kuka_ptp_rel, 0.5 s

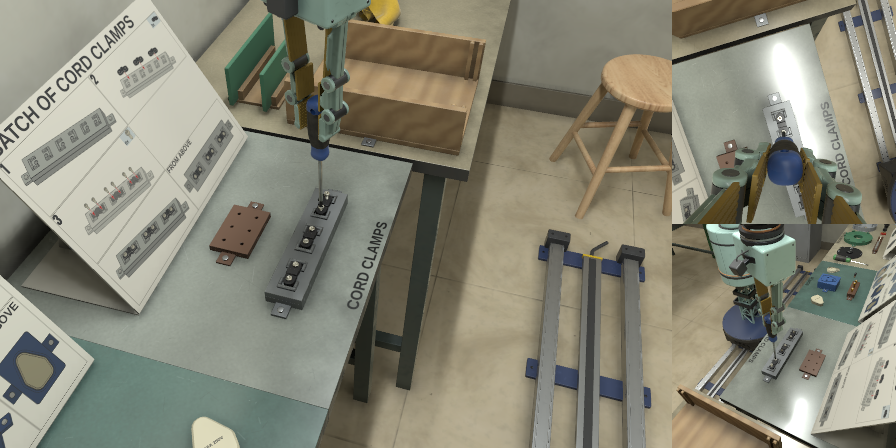R joints 47 44 84 0 52 68, 629 -646 212, -1 0 -100, -91 41 1, 32. Torso joints 145. Camera 394 28 726, 21 -67 -71, -96 -29 0

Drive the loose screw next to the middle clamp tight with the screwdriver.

PTP_REL {A1 0.03, A2 0.29, A3 -0.56, A4 0.10, A5 0.20, A6 43.35}
GRIP(0.0)
